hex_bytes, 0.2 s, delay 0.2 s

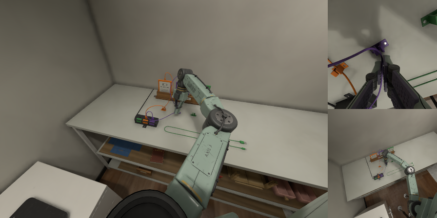R 88 506 560, -15 96 -23, 71 -6 -70, 3. Base. Head -20 41. Camera 544, 0 66 75, 100 0 0

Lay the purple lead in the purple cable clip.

8197F684D800800800FF9800800800800800
